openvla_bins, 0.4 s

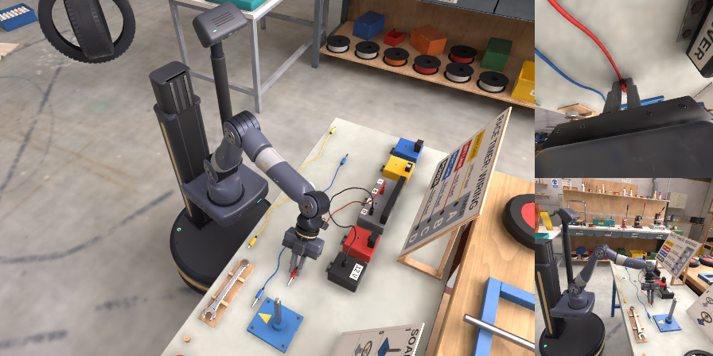R 85 277 1151, -21 91 36, 87 34 -35, 12. Base. Camera 1059, -4 -67 -74

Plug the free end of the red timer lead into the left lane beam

128 119 118 130 131 122 0 128 128 128
